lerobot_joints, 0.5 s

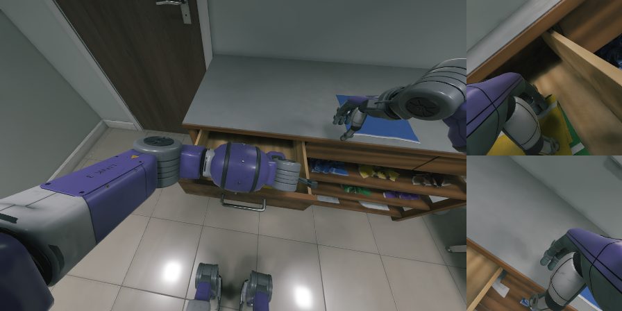R joints 100 67 -73 114 54 -65 50, 548 -266 883, 0 0 -100, 100 2 0, 50, tips 14 14 124, 21 79 125, 4 79 125, -13 80 122. L joints 86 6 -95 90 15 -83 93, 477 -104 694, 4 0 -100, -100 1 -4, 50, tips 15 -15 125, 21 -80 126, 4 -79 125, -13 -80 122. Torso joints 358. Base. Head 8 56. Camera 177 10 1225, 55 8 -83, 14 -99 0
{"right_j1.pos": 100.5, "right_j2.pos": 66.8, "right_j3.pos": -72.9, "right_j4.pos": 113.5, "right_j5.pos": 54.0, "right_j6.pos": -65.2, "right_j7.pos": 50.1, "right_grip.pos": 52, "right_thumb_x.pos": 14.4, "right_thumb_y.pos": 14.4, "right_thumb_z.pos": 124.4, "right_index_x.pos": 21.1, "right_index_y.pos": 79.0, "right_index_z.pos": 125.2, "right_middle_x.pos": 4.0, "right_middle_y.pos": 79.4, "right_middle_z.pos": 125.3, "right_ring_x.pos": -12.8, "right_ring_y.pos": 79.9, "right_ring_z.pos": 122.0, "left_j1.pos": 86.2, "left_j2.pos": 5.7, "left_j3.pos": -94.8, "left_j4.pos": 90.0, "left_j5.pos": 15.3, "left_j6.pos": -82.9, "left_j7.pos": 92.8, "left_grip.pos": 52, "left_thumb_x.pos": 14.7, "left_thumb_y.pos": -14.7, "left_thumb_z.pos": 124.5, "left_index_x.pos": 21.4, "left_index_y.pos": -79.6, "left_index_z.pos": 125.5, "left_middle_x.pos": 4.0, "left_middle_y.pos": -79.1, "left_middle_z.pos": 125.3, "left_ring_x.pos": -12.7, "left_ring_y.pos": -79.7, "left_ring_z.pos": 121.7, "t1.pos": 358.3, "forward.pos": 0.0, "left.pos": 0.0, "turn_left.pos": 0.0, "pan.pos": 8.0, "tilt.pos": 56.0}

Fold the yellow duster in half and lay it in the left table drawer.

{"right_j1.pos": 100.5, "right_j2.pos": 66.8, "right_j3.pos": -72.9, "right_j4.pos": 113.5, "right_j5.pos": 54.0, "right_j6.pos": -65.2, "right_j7.pos": 50.1, "right_grip.pos": 52, "right_thumb_x.pos": 14.5, "right_thumb_y.pos": 14.4, "right_thumb_z.pos": 124.4, "right_index_x.pos": 20.5, "right_index_y.pos": 78.9, "right_index_z.pos": 125.6, "right_middle_x.pos": 4.1, "right_middle_y.pos": 78.6, "right_middle_z.pos": 125.3, "right_ring_x.pos": -12.7, "right_ring_y.pos": 80.1, "right_ring_z.pos": 122.1, "left_j1.pos": 85.9, "left_j2.pos": 5.5, "left_j3.pos": -94.8, "left_j4.pos": 89.1, "left_j5.pos": 15.0, "left_j6.pos": -82.2, "left_j7.pos": 92.7, "left_grip.pos": 44, "left_thumb_x.pos": 15.5, "left_thumb_y.pos": -20.6, "left_thumb_z.pos": 124.4, "left_index_x.pos": 21.2, "left_index_y.pos": -76.6, "left_index_z.pos": 125.5, "left_middle_x.pos": 4.0, "left_middle_y.pos": -77.1, "left_middle_z.pos": 125.3, "left_ring_x.pos": -12.7, "left_ring_y.pos": -73.7, "left_ring_z.pos": 121.7, "t1.pos": 358.2, "forward.pos": 0.0, "left.pos": 0.0, "turn_left.pos": 0.0, "pan.pos": 8.0, "tilt.pos": 55.9}
